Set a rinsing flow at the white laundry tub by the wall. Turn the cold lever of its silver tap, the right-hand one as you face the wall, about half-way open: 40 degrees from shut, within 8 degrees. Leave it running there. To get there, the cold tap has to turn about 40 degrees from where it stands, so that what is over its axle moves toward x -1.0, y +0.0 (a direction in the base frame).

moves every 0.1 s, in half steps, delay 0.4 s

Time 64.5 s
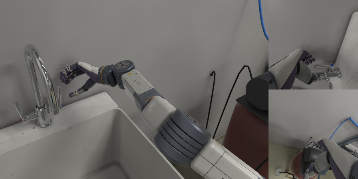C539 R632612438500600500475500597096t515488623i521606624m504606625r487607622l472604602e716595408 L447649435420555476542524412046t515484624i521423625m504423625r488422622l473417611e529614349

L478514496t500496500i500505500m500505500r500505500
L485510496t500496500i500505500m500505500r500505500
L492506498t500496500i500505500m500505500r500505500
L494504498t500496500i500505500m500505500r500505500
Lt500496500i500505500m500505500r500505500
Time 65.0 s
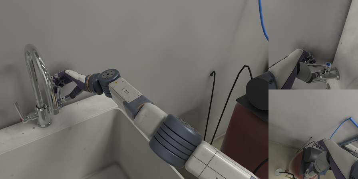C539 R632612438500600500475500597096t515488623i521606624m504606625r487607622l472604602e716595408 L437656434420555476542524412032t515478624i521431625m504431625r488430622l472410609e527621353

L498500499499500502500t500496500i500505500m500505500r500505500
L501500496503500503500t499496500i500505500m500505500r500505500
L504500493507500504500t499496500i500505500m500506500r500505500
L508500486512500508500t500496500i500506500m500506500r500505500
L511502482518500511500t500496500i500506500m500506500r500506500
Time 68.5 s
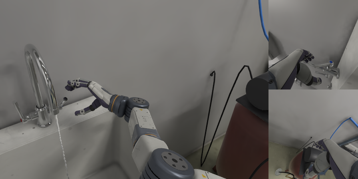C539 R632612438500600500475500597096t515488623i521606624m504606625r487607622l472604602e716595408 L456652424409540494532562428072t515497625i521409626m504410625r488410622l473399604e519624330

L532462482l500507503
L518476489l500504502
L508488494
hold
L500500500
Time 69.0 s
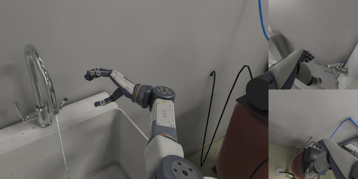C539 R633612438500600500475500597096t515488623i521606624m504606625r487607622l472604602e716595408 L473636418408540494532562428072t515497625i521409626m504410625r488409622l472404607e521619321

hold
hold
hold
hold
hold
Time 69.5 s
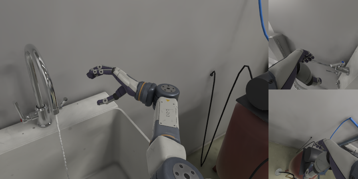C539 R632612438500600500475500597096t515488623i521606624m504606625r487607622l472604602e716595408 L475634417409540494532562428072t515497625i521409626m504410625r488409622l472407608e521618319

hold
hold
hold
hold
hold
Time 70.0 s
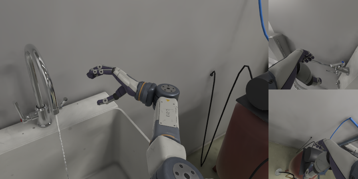C539 R632612438500600500475500597096t515488623i521606624m504606625r487607622l472604602e716595408 L475634417409540494532562428072t515497625i521409626m504410625r488409622l472407608e521618319

hold
hold
hold
hold
hold
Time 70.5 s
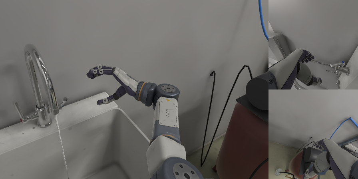C539 R632612438500600500475500597096t515488623i521606624m504606625r487607622l472604602e716595408 L475634417409540494532562428072t515497625i521409626m504410625r488409622l472407608e521618319

hold
hold
hold
hold
hold
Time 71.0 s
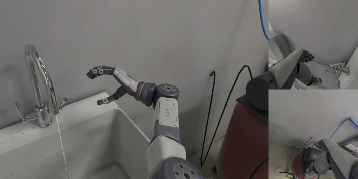C539 R632612438500600500475500597096t515488623i521606624m504606625r487607622l472604602e716595408 L475634417409540494532562428072t515497625i521409626m504410625r488409622l472407608e521618319

done
